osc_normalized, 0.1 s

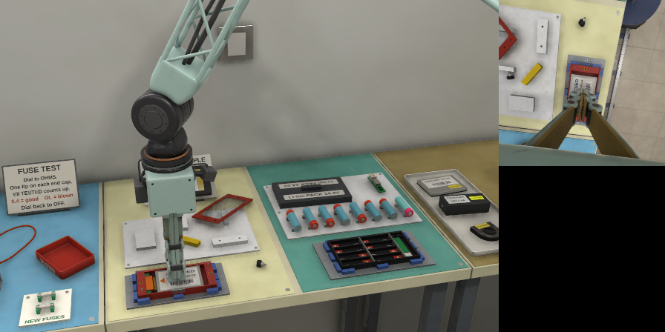R 276 -774 33, 0 0 -100, 72 70 0, 0. Base. Camera 994 -158 768, -75 -47 -48, -53 85 -1

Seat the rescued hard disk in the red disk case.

[-0.015, 0.013, 0.044, 0.063, 0.038, 0.014, 0.99, 0.000, 0.000, 0.000]
